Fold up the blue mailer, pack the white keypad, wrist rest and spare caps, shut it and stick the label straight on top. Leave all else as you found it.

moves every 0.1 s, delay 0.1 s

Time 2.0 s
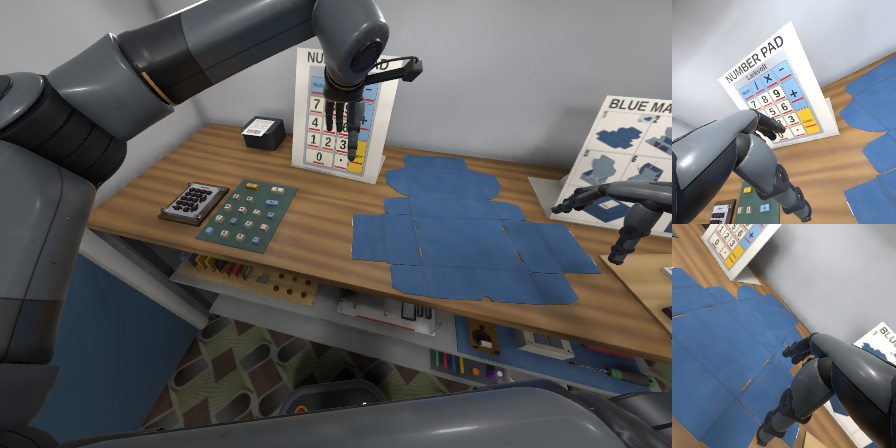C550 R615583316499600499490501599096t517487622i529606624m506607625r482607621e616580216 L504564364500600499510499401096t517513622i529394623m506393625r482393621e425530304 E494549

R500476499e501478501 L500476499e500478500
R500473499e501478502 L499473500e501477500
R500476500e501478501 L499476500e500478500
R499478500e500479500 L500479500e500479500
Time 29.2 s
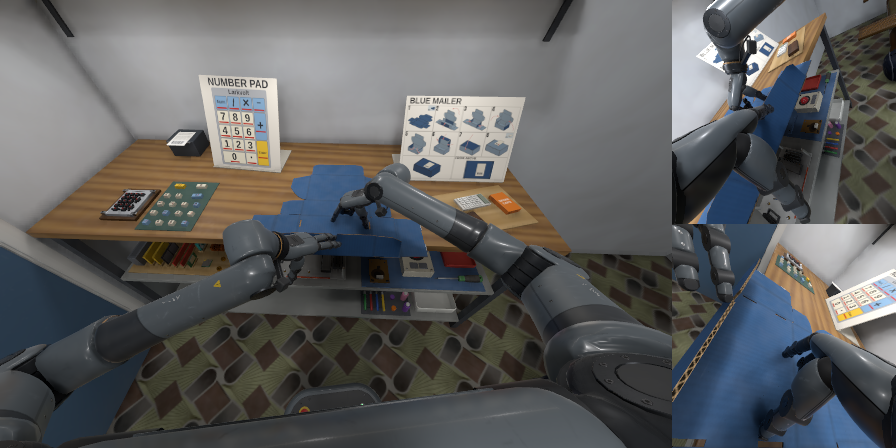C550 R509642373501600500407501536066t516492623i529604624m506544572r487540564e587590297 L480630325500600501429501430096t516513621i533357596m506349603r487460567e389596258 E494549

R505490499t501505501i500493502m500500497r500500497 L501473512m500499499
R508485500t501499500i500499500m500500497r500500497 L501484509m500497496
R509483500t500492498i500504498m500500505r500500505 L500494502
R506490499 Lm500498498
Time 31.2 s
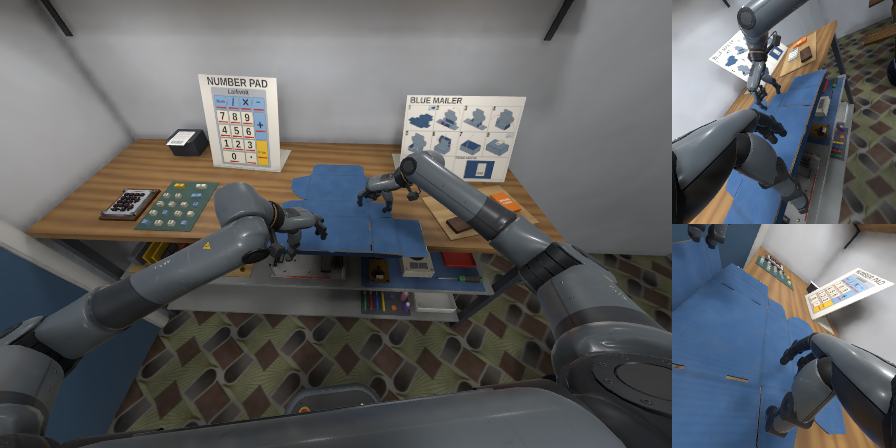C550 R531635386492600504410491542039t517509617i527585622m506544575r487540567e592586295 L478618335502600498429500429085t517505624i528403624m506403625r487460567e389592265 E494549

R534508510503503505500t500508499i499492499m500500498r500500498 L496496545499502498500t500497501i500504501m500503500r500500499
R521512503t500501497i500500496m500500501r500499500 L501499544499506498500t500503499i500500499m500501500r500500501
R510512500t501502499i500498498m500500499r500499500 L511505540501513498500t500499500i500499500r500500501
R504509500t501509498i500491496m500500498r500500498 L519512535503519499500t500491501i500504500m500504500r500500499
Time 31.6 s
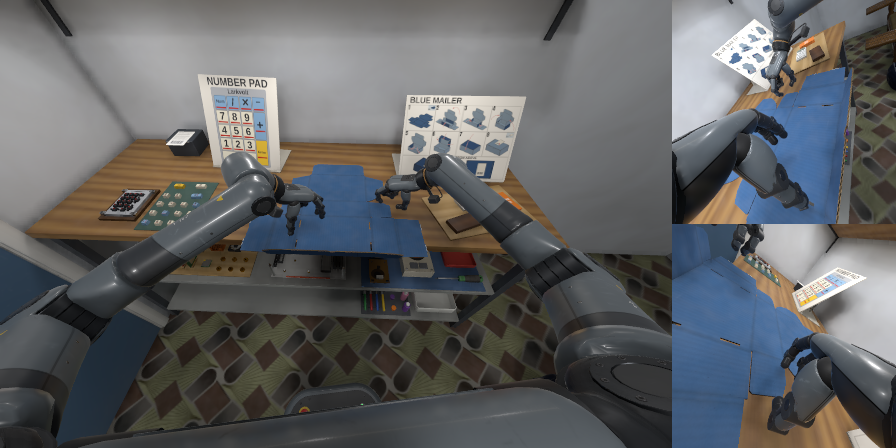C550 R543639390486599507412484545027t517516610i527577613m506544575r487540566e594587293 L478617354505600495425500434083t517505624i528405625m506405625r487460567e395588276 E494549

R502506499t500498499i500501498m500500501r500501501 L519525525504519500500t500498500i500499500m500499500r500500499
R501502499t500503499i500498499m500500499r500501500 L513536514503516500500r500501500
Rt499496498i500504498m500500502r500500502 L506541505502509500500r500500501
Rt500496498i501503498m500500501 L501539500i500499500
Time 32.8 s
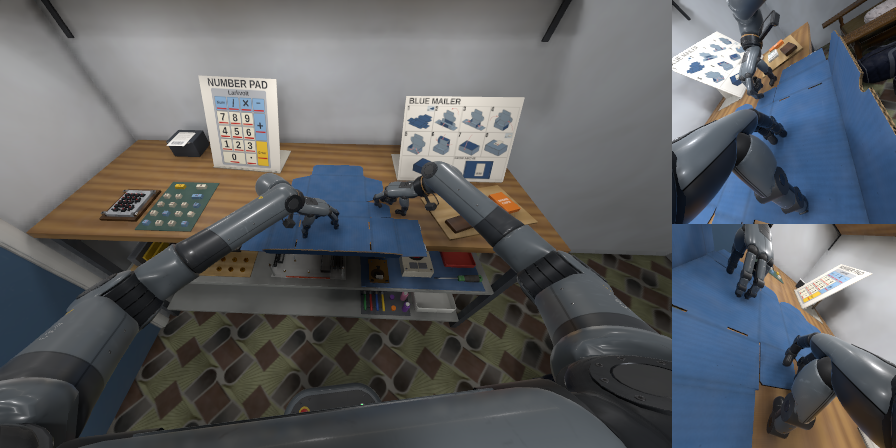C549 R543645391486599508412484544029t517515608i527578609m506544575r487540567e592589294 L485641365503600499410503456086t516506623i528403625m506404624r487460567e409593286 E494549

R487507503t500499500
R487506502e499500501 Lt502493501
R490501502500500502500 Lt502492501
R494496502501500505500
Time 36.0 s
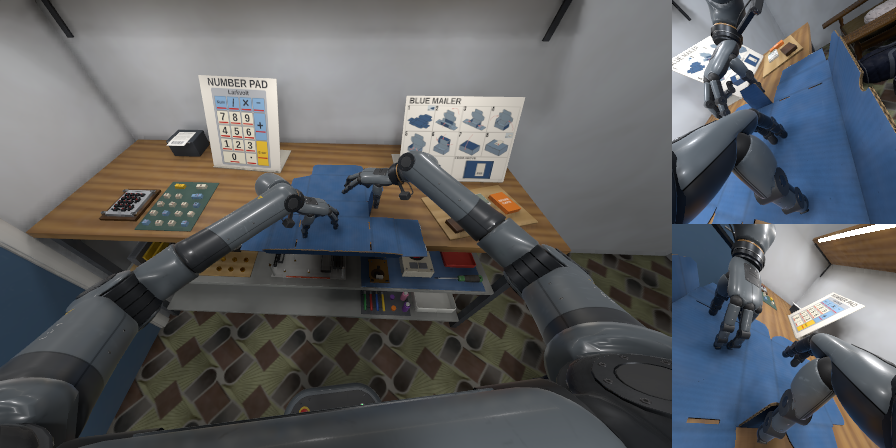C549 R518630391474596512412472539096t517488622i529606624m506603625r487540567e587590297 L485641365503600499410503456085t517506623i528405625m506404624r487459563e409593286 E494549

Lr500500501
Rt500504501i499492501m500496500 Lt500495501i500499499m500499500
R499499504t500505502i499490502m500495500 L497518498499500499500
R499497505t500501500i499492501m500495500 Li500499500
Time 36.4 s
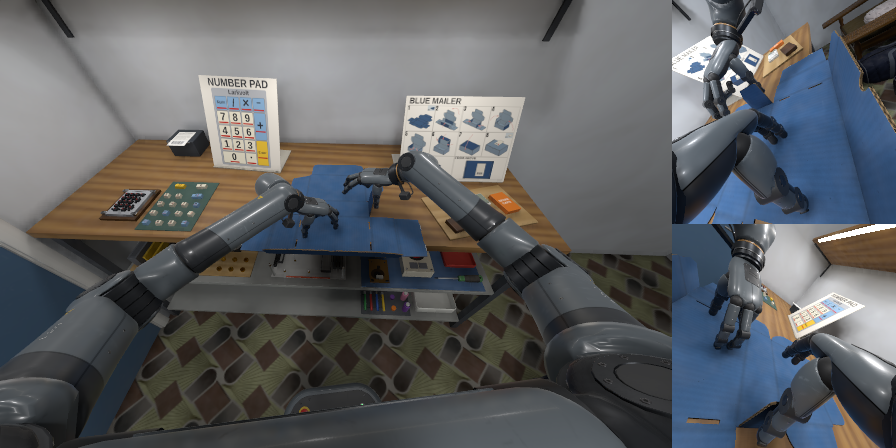C549 R518630391474596512412472539096t517488622i529601624m506604625r487540567e587590297 L485641365503600499410503456085t517506623i528405625m506404624r487459564e409593286 E494549

R498495506i499494500m500495500 L497517498498501499500t500496501m500499501r500501501
R497495506t500497499m500495500 L497517498498501500500
R495496506i500496500m500495500
R492498505i500495500m500495500 L497517498498500500500r500500501
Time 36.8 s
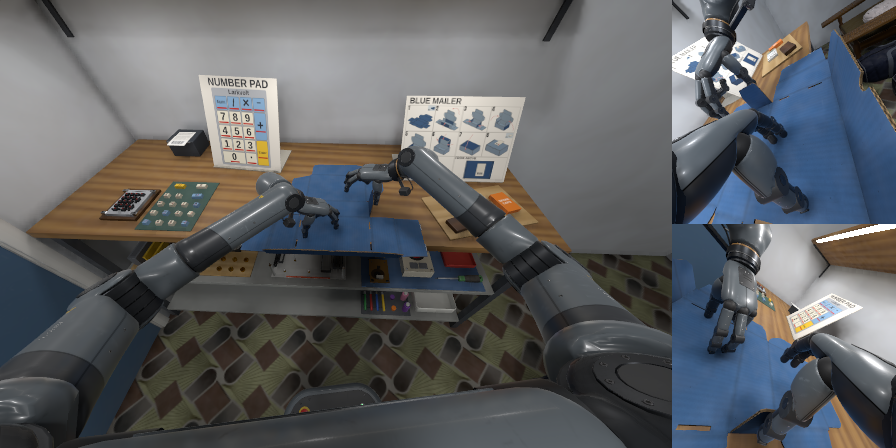C550 R517627392474596512412472539091t516487622i528593625m506598625r487540567e587588298 L485641365503600499410502456086t517506623i528404625m506403623r487460565e409592286 E494549

R489502503499499499500i500495500m500495500
R487506502499498499500i500495500m500495500
R487508501499498499500i500495500m500495500
R488509501499498498500i500495500m500495500
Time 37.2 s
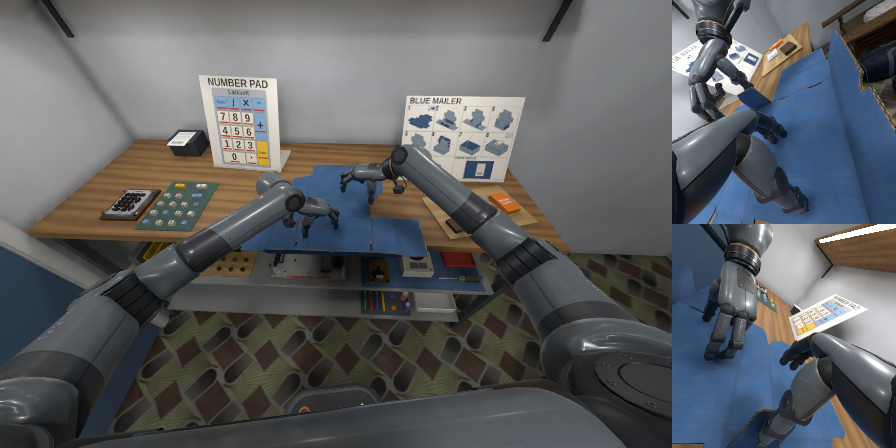C549 R512628392475596511411473538086t516486622i527587625m506592625r487540567e584588300 L485641365503600499410502456086t517506623i528404625m506403623r487460565e409592286 E494549

R489510502499498498500i500495500m500495500
R489512502499498499500i500495500m500495500
R490513502i500495500m500495500
R492513502500499499500i500495500m500495500
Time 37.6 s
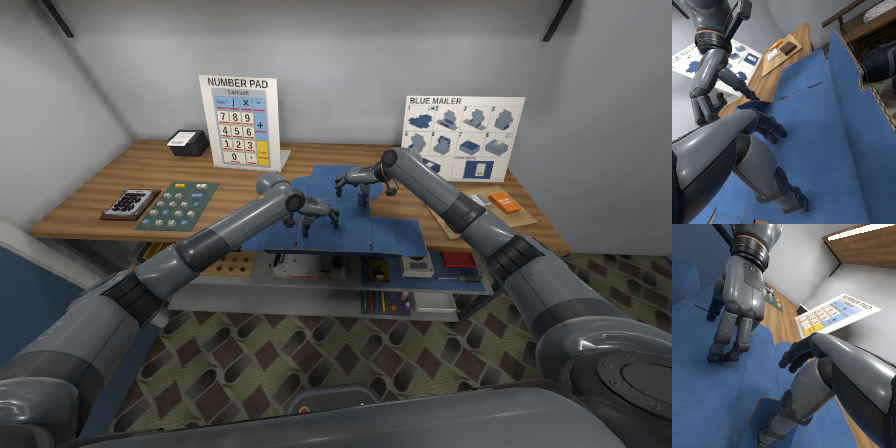C549 R508631392477597509410475535080t516486622i527581625m506585625r487540567e580589302 L485641365503600499410502456086t517506623i528404625m506403623r487460565e409592286 E494549

R494515502499499499500i500495500m500495500e495500503
R496514501499499499500i500495500m500495500
R500511501500499499500i500495500m500495500
R503507501i500495500m500495500
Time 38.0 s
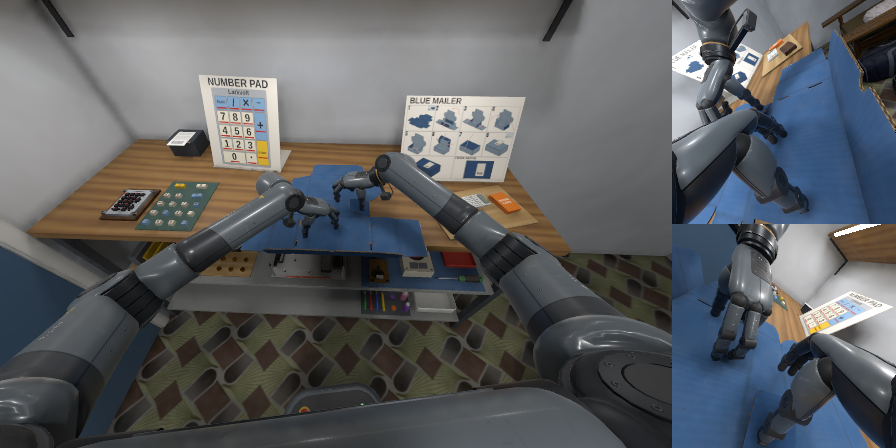C549 R506636391479597508409477534073t516487622i526574625m506579625r487540567e578589303 L485641365503600499410502456086t517506623i528404625m506403623r487460565e409592286 E494549

R506503501i500495500m500495500
R509498501500501501500i500495500m500495500
R512492501500502502500i500495500m500495500
R514487501500502502500i500495500m500495500
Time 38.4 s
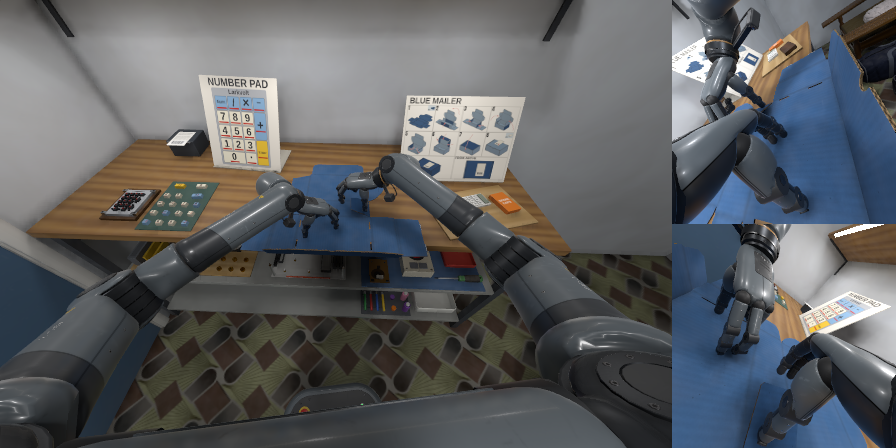C549 R509635391478597509409476534066t516487622i525568625m506573625r487540567e580589302 L485641365503600499410502456086t517506623i528404625m506403623r487460565e409592286 E494549

R517487501500502502500i500495500m500495500
R517490501500501501500i500495500m500495500
R514496502499497496500i500495500m500495500
R511501503497493492500i499495500m500495500
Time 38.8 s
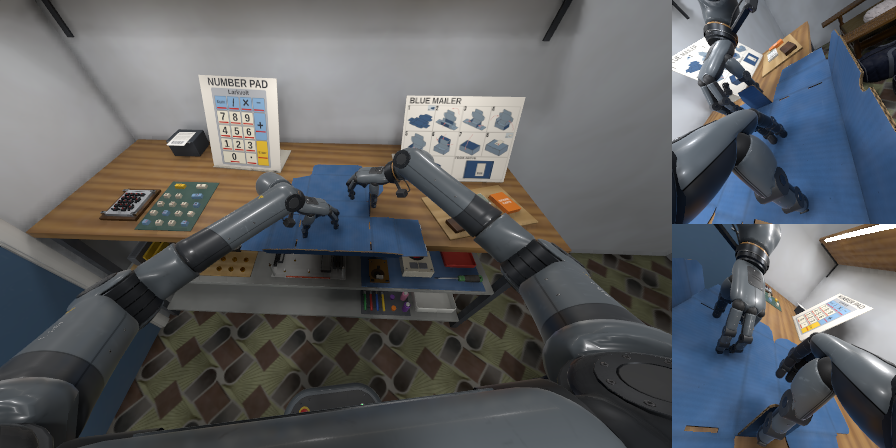C549 R516630390477597510410475536060t517487622i525562625m506566625r487540567e586588299 L485641365503600499410502456086t517506623i528404625m506403623r487460565e409592286 E494549

R510503504496491491500i499495500m500495500
R512504505497490490500i499494500m500495500
R515503507497490490500i499494500m500495500
R515502509497491491500i500495500m500495500
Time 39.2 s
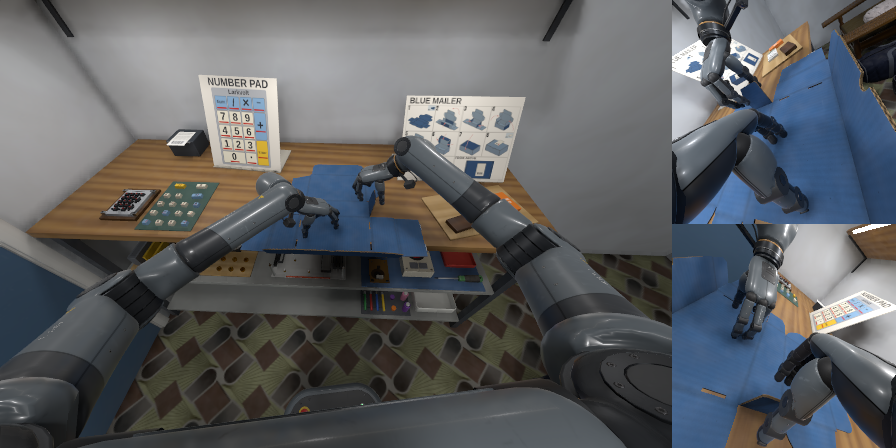C550 R522630391490599504403489523054t517487622i524555625m506560625r487540567e584583304 L485641365503600499410502456086t517506623i528404625m506403623r487460565e409592286 E494549

R512502508497493492500m500495500
R508502507498495494500m500495500
R504502505t500507502i500499499m500499499
Rt500512503i500497499m500498499r500500499
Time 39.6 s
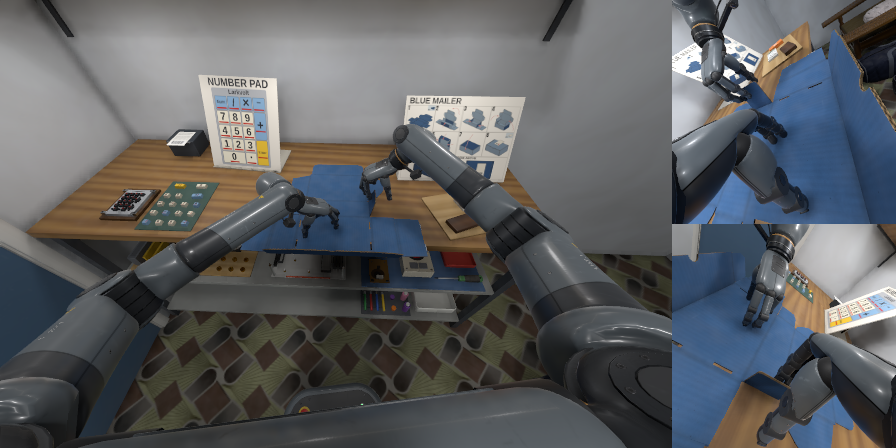C550 R527630393500600500401500514049t517487622i524552625m506554625r487540567e578578309 L485641365503600499410502456086t517506623i528404625m506403623r487460565e409592286 E494549

Rt500508501i500500499m500497500r500500499
Rt500505500i500501500r500501500
Rt500502499r500500501
Rt500504500
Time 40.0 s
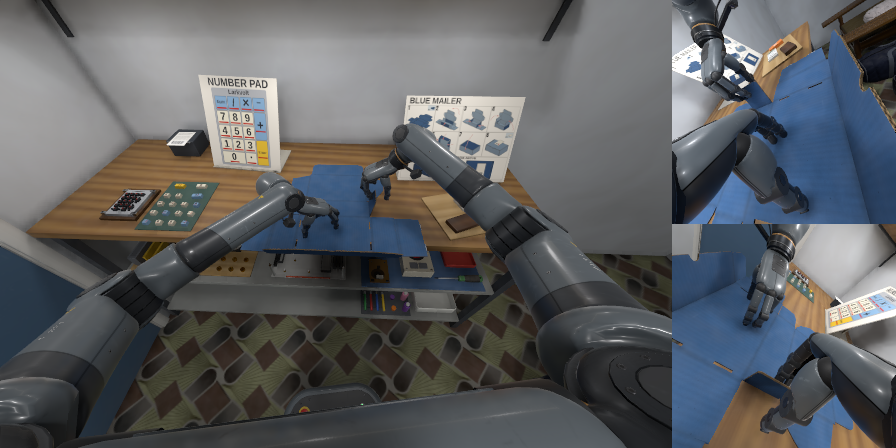C549 R527630393500600500401500514037t517498624i524551624m506551625r487541566e578578309 L485641365503600499410502456086t517506623i528404625m506403623r487460565e409592286 E494549

Rt500505500
Rt500506500
Rt500506500
Rt500508500
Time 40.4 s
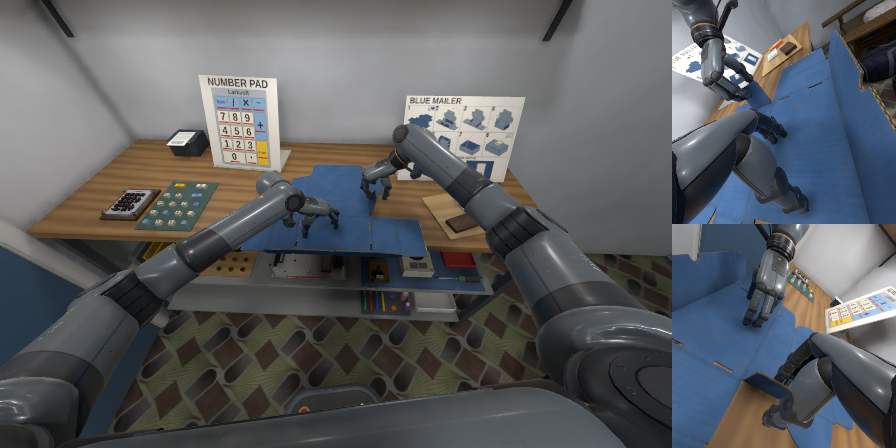C549 R527630393500600500401500514030t517504624i524551624m506551625r487540567e578578309 L485641365503600499410502456086t517506623i528404625m506404623r487460565e409592286 E494549

Rt500511500
Rt500513500
Rt500512500
Rt500511500
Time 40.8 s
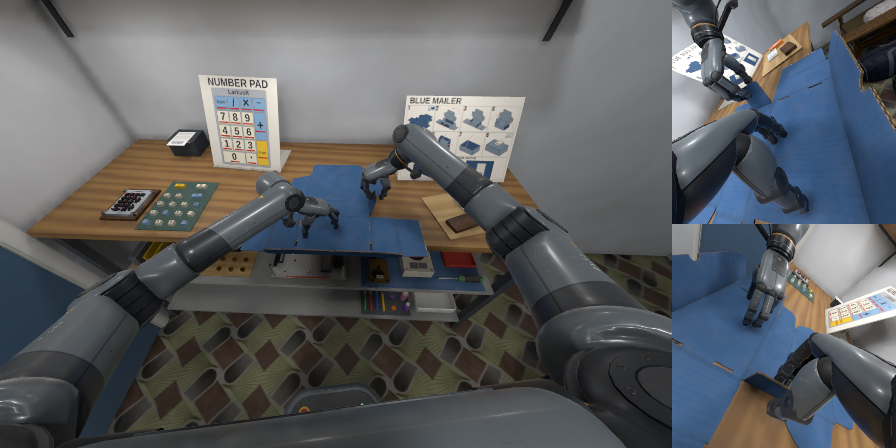C549 R527630393500600500401500514018t517517624i524551624m506551625r487540567e578578309 L485641365503600499410502456086t517506623i528404625m506404623r487460565e409592286 E494549

Rt500509500
Rt500509500
Rt500508500
Rt500507500
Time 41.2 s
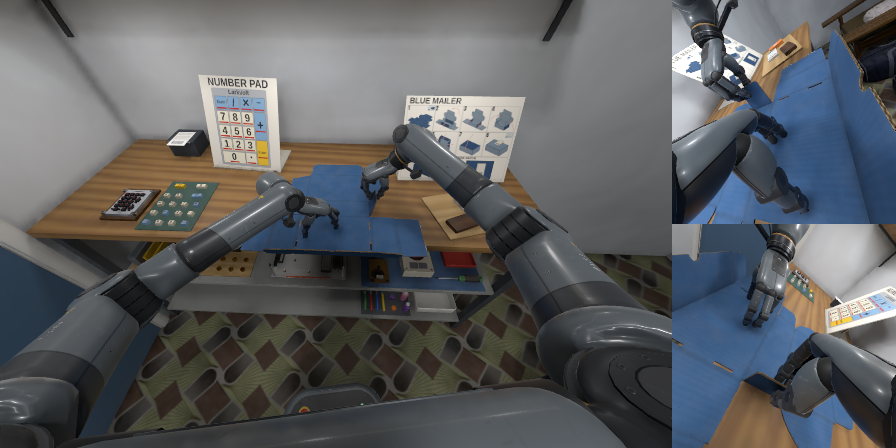C549 R527630393500600500401500514006t517528624i524551624m506551625r487540567e578578309 L485641365503600499410502456086t517506623i528404625m506404623r487460565e409592286 E494549

Rt500507500
Rt500504499m500499499
R500503504t501507498i500497499m500495498r500500498
R500504505t501512496i500495498m500492496r500500497
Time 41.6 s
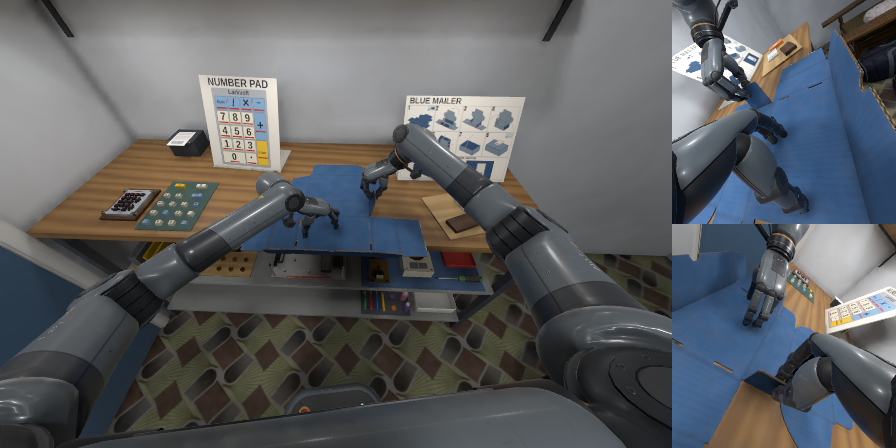C549 R527630393500600500401500514001t517533624i524551624m506552625r487540567e578578309 L485641365503600499410502456086t517506623i528404625m506403623r487460565e409592286 E494549

R499504504t501513496i500494498m500492496r500500497
Rt501514495m500491496r500500497
Rr500500497
Rr500500497
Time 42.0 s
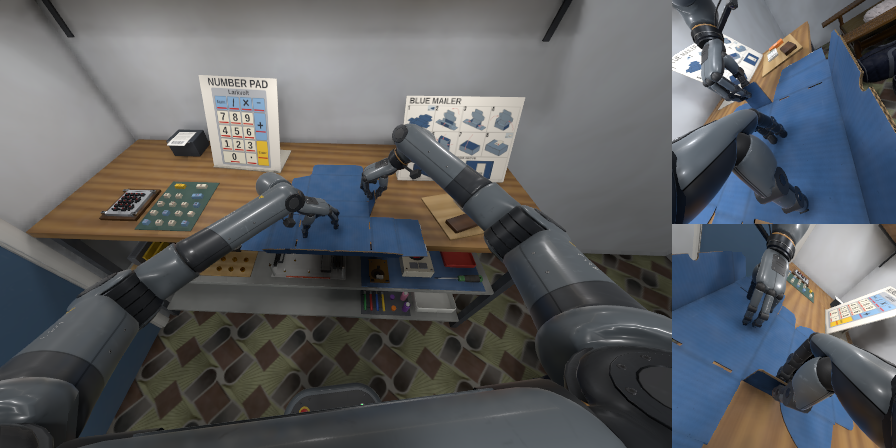C549 R527630393500600500401500514000t517534623i524549624m506550624r487540563e577578310 L485641365503600499410502456085t517506623i528404625m506403623r487460565e409592286 E494549

R500503503500500500500r500500497
R500499498503500500500
R501495492507500499500t501514496r500501497
R501492485509500499500
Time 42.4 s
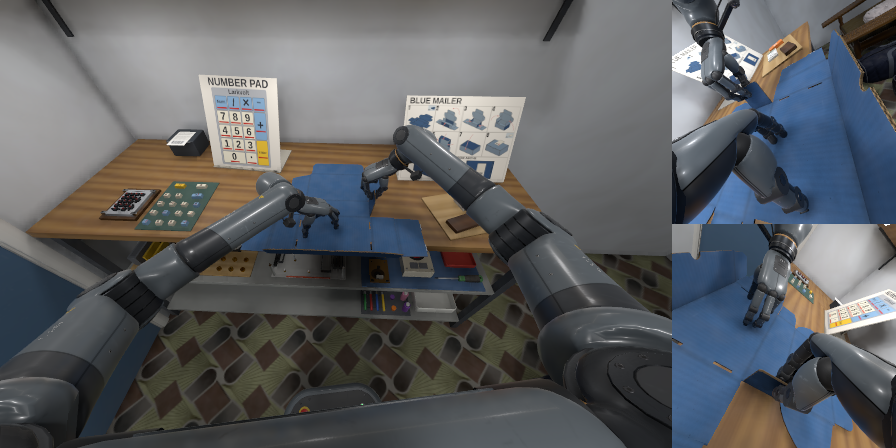C550 R527629392500600504401499514000t517534623i524549624m506550625r487540560e580579308 L486641365503600499410502456086t517506623i528404625m506404623r487460565e409592286 E494549

R500492480511500500500
R499494477512500500500r500501498e534504473 L496518499
R498496477511500499500
R497499477511500499500 L495518500498499501500
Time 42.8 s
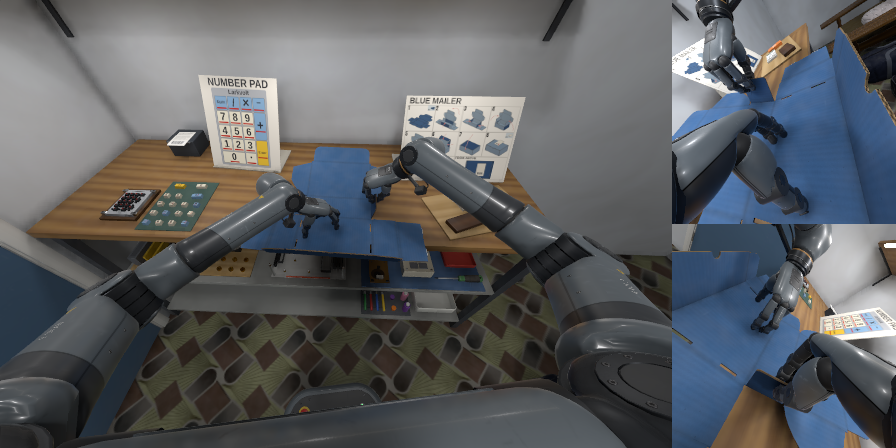C550 R527626383501598522401498513000t516534624i524549624m506550625r487542557e593582298 L486641365503600499410502457087t516507623i528404625m506404623r487460565e409593286 E494549

R497503476512500500500
R498508476511500500500 Lt501494501
R498512477511501500500t505514496i500495498r500501500 Lm500500501r500500499
R496516480510505502500
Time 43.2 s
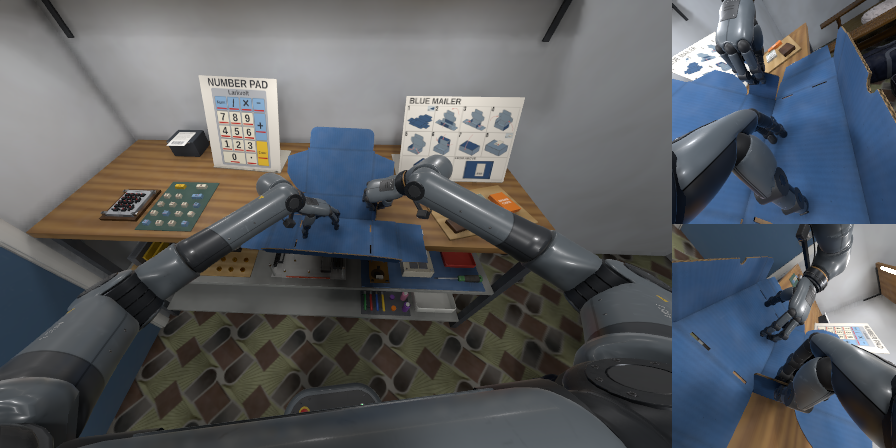C549 R527626374501592540401496513000t514535623i524549624m506550624r486542556e604584286 L486641365503600499410502457087t516507623i528404625m506403623r487460565e409593286 E494549

R495518483509508504500
R494519487507508504500
R494519492506507504500
R497515498
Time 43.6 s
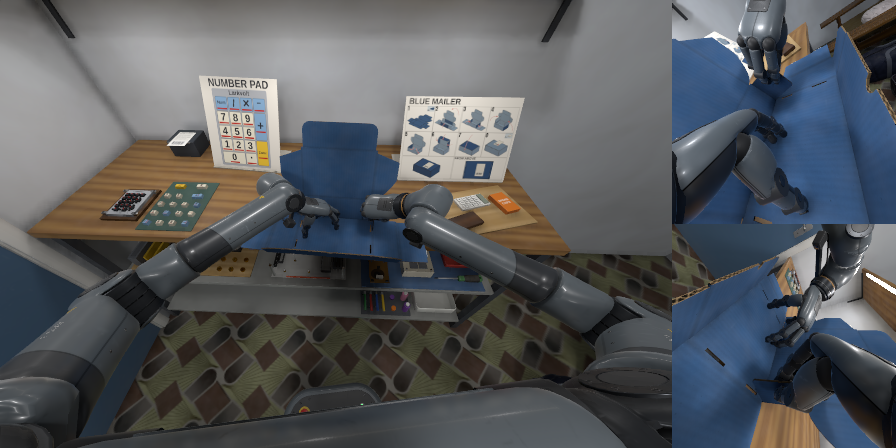C549 R524630367501585553403488522000t514534623i524548623m506550624r486543556e607591274 L486641365503600499410502457087t516507623i528404625m506402623r487460565e409593287 E494549

R500511502500502500500t507514495 Lt501495501r500500501
hold
hold
hold
R499508504498503501500t506517495i500495498m500490495
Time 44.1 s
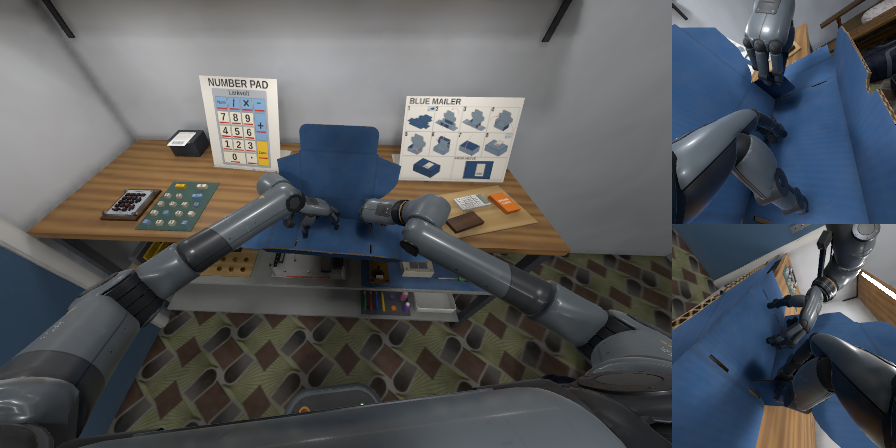C549 R524631366502583555404486524000t515534623i524548624m506550624r486543556e606595271 L486641365503600499410502457087t516507623i528404625m506402623r487460565e409593287 E494549

R496508504498506503500t507526489i499490495m500486491r500500501
R495508504498508504500t508529487i499488494m500484490
R495508504499509504500t508530487
R495508503499509504500i499488494
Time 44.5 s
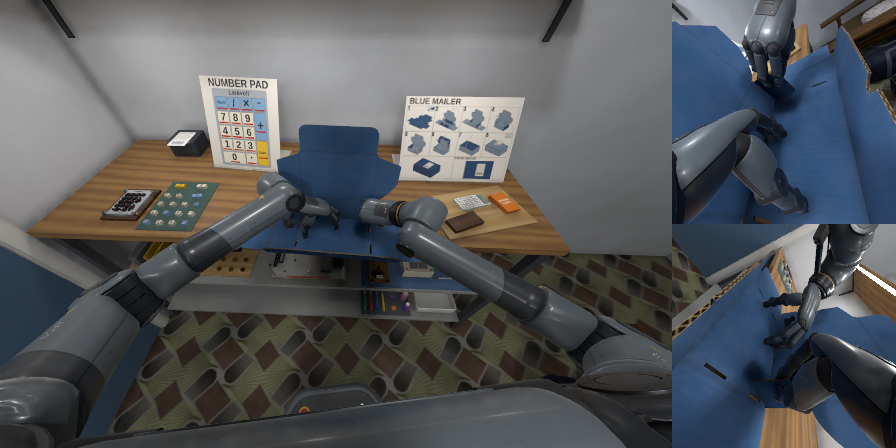C549 R522631366502584555406483530000t515535623i524548623m506550624r486543557e603599269 L486641365503600499410502457087t516507623i528404625m506402623r487460565e409592286 E494549

R495508503499509505500r500500499
R496508503499509505500
R497508503498509505500
R498509502498509504500
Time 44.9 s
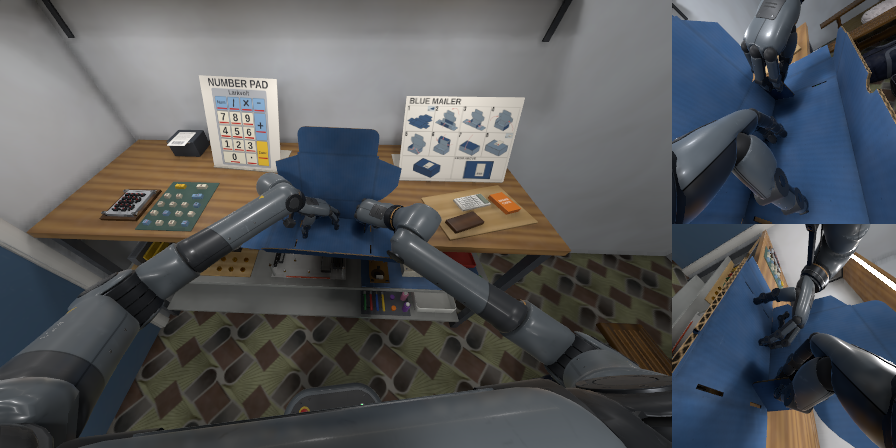C549 R520632366504583555412477541000t515535623i524548623m506550624r486543556e597607265 L486641365503600499410502457087t516507623i528404625m506402623r487460565e409592286 E494549

R499510502499507503500
R501513503499504502500
R502515503498502501500
R504517504t510528488i499487494m500482490
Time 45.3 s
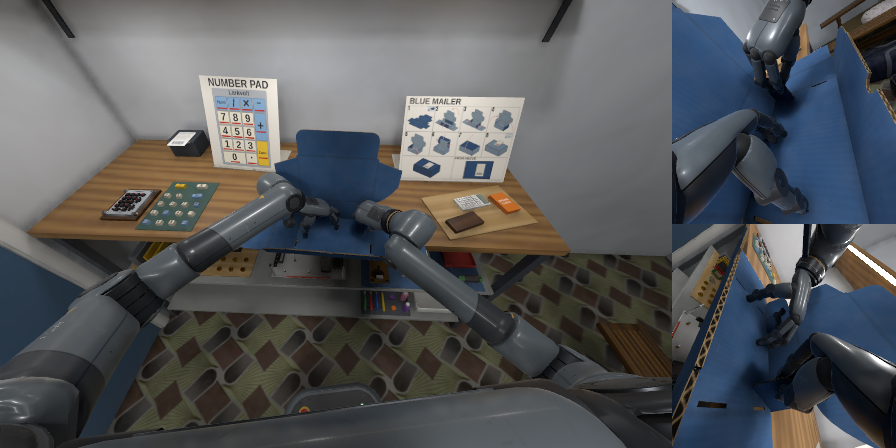C549 R519633366505583555417473549000t515536623i524548623m506551624r486543556e593611262 L486641365503600499410502457087t516507623i528404625m506402623r487460565e410592287 E494549

R505518505
R506517505
Rt505528487m500484491
R505518506
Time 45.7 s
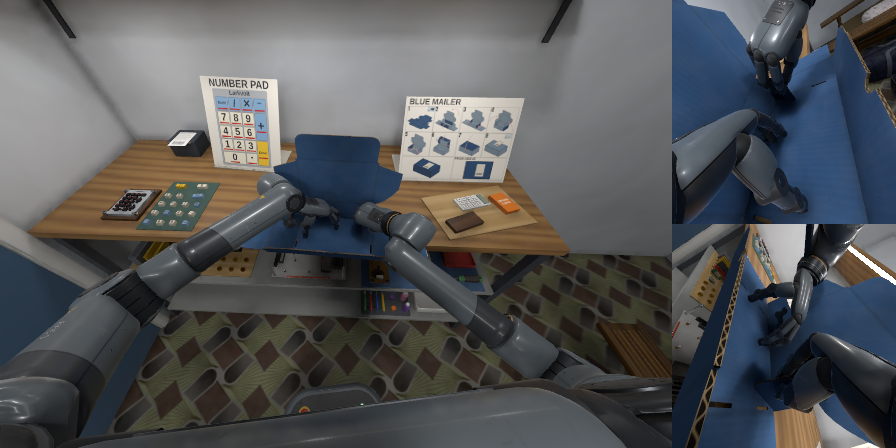C549 R520634366505583556417472549000t515537623i524549624m506551625r486543556e593612261 L486641365502600499410502457087t516506623i528404625m506401623r487460565e410593287 E494549

R505517506
hold
hold
R504516505 L499508501498501500500t501498501i500499500m500501502
R503516504 L500497500499502499500t501501501i500495500m500497502r500500501
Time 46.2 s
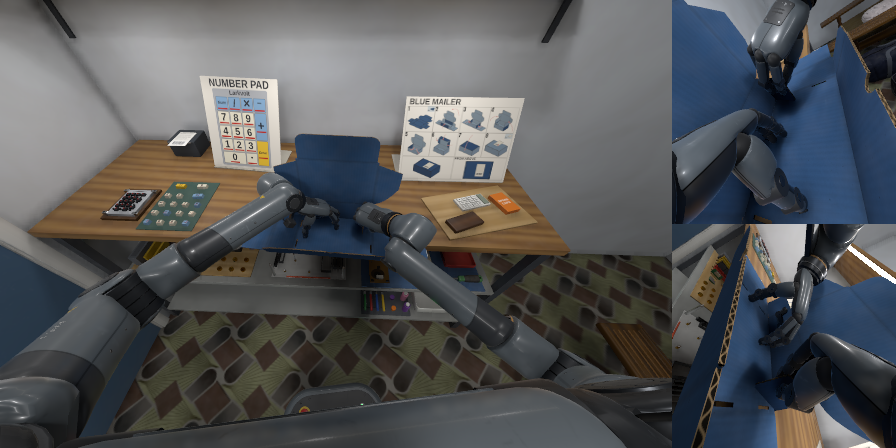C549 R520634366505583555417472549000t514538622i524550624m506552625r486543556e593612261 L486641365502600499410502457087t516506623i528404625m506401623r487460565e410593287 E494549

R501516503 L501482500499502498500t501507499i501495500m500494501
R501516502 L498467499500501498500t500508498i501492498m500493500
R501516501 L482460492502497500500
L465461486502494500500
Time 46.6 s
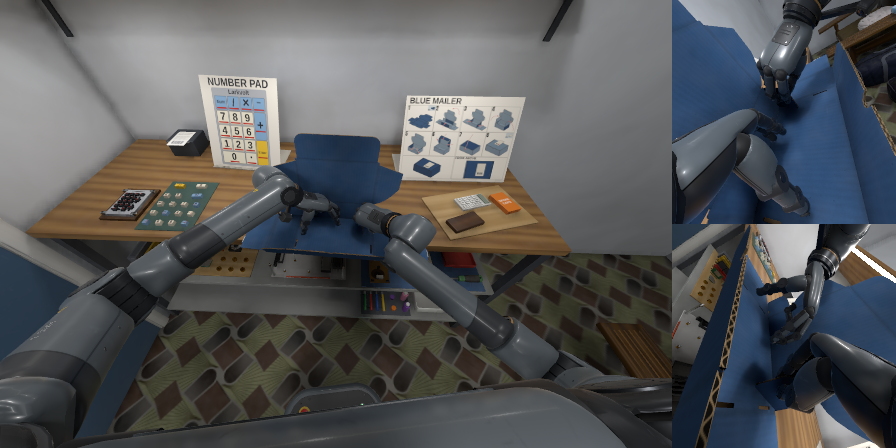C550 R519634364505583555418472549000t513538622i524550624m506552625r486543556e592612259 L485633363504600499409503459096t517510623i529397625m506395625r487460566e407590286 E494549

R501515502 L451472489502493499500i500499500m500499500
R501515502 L443484496502495497500
L438493502501497497500
L436499506501499497500
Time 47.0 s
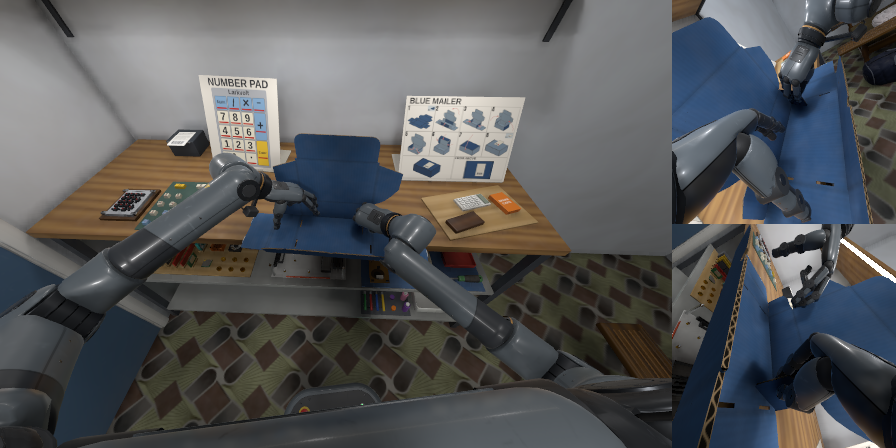C549 R519634364505583555418472549000t513538622i524550624m506552625r486543556e592612259 L466620359506600504413507451096t517513622i529393623m506393625r487460566e392586275 E494549

L435502508501499496500
L439505512501500496500
L455516529501504497500
L475527545501508498500
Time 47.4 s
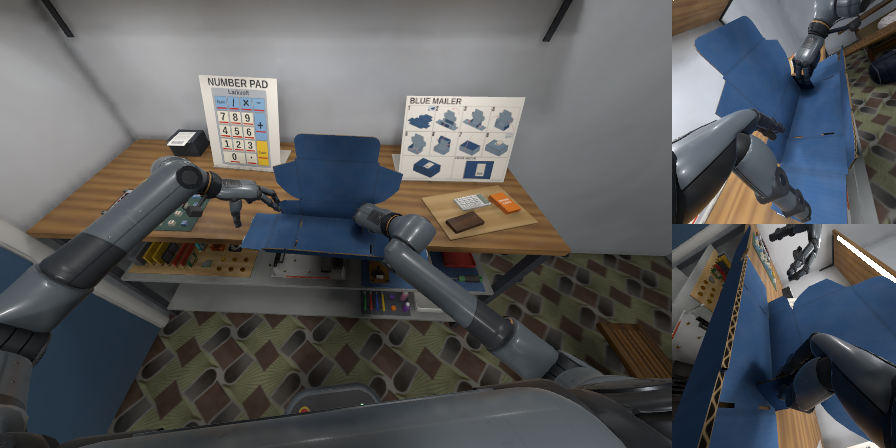C549 R519634364505583555418472549000t513538622i524550624m506552625r486543556e593612259 L439619361512599507414514451096t517513622i529394623m506393625r487460566e384583265 E494549

L493531549500508498500
L505527544500506499500
L516519532
L523510519501501501500
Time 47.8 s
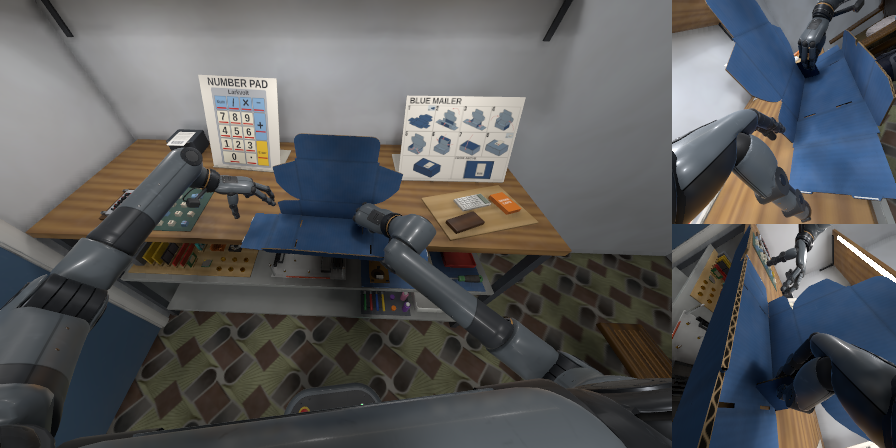C550 R519634364505583555418472549000t513538622i524550624m506552625r486543556e592612259 L433630379517598506410518460096t517513622i529394623m506393625r487460566e397584282 E494549

L517506501501501501500
L507503486500501501500
L501503473500502500500i500498499e477507475
L503502467500503500500
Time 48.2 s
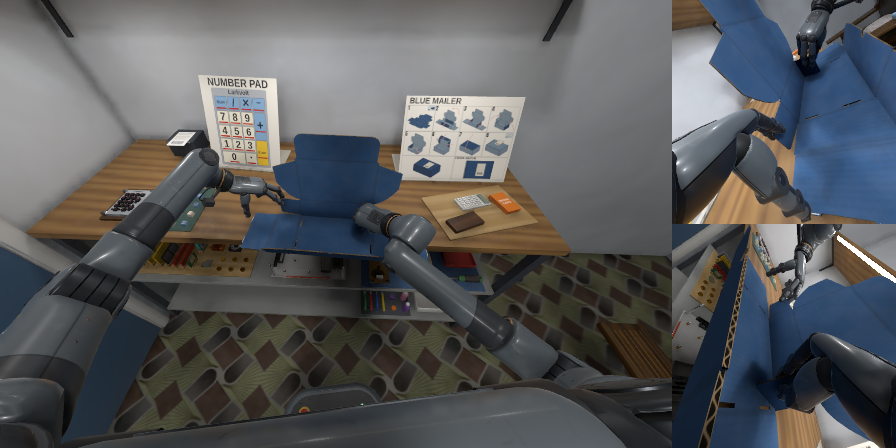C550 R519634364505583555418472549000t512538622i524550624m506552625r486543556e592612259 L439633380516598507409517462096t517513622i529395624m506393625r487460566e399586284 E494549

L512502467499503500500
L522502472499503500500i500498499
L531502482499504500500
L537502492499505500500i500497499
